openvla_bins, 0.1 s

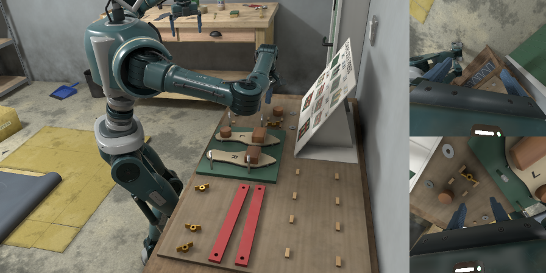R 221 -123 1351, 3 77 63, -70 47 -54, 54. L -82 -476 1615, 7 84 53, 97 -18 15, 110. Base. Camera 730, -8 -85 -53

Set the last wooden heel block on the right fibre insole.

146 125 146 137 148 149 125 128 128 128 128 128 128 255 128 128 128
